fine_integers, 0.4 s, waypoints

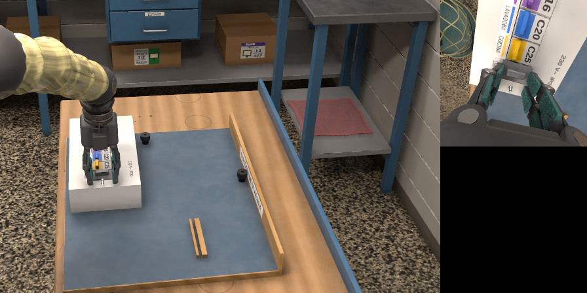R 646 -194 107, 0 0 -100, 95 -30 0, 44. Camera 259 -1454 1050, 40 73 -55, 89 -46 4
64570,-19393,10710,25344,18514,-43,4374

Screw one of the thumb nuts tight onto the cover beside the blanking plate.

65126,-19484,12878,25113,18831,-75,4376
